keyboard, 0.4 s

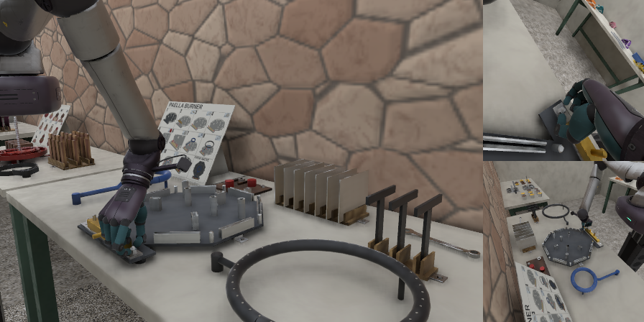R -230 348 727, 0 100 0, -29 0 -96, 9, tips 17 30 107, 18 64 108, 6 43 74, -10 40 66, -21 39 59. Base. Camera 1189, 0 22 98, 100 2 0

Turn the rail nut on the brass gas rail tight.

> x6 thumb 0 3 0 index 0 -7 0
